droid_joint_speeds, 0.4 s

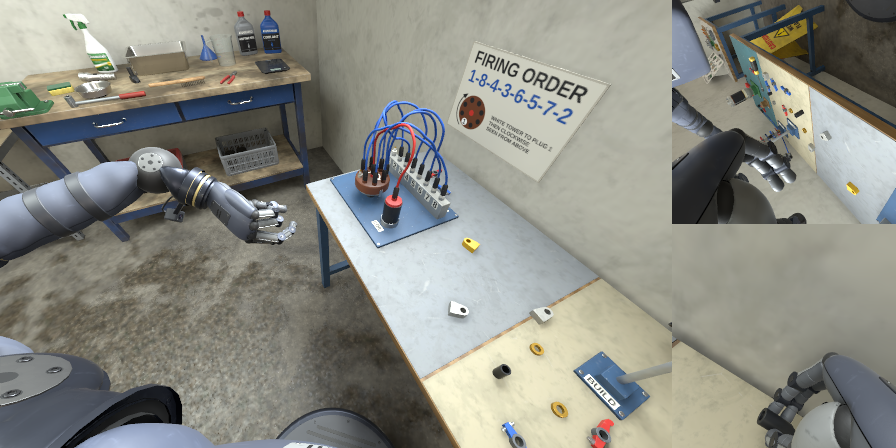R joints 65 80 -91 72 61 -36 66, 510 -667 72, 9 8 -99, 64 -77 0, 11, tips 15 33 124, 24 58 126, 7 59 125, -10 42 56, -22 42 51. L joints 37 80 -40 120 135 -55 -153, 440 202 272, 67 -63 -40, 74 62 26, 29, tips 15 -25 125, 24 -69 125, 6 -69 125, -10 -40 66, -22 -39 60. Torso joints 708. Base. Camera 127 19 638, 65 16 -74, 24 -97 0

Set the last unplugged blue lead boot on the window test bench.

[0.14, 0.15, 0.22, 0.18, 0.33, -0.03, -0.14, 1.00, 0.000, 0.000, 0.000, 0.000, 0.000, 0.000, 0.000, 0.000, 0.000, 0.000, 0.000, 0.000, 0.000, 0.000, 0.000, 0.00, 0.00, 0.00, 0.00, 0.00, 0.00, 0.00, 0.70, 0.000, 0.000, 0.000, 0.000, 0.000, 0.000, 0.000, 0.000, 0.000, 0.000, 0.000, 0.000, 0.000, 0.000, 0.000, 0.000, 0.000, 0.000, 0.000]
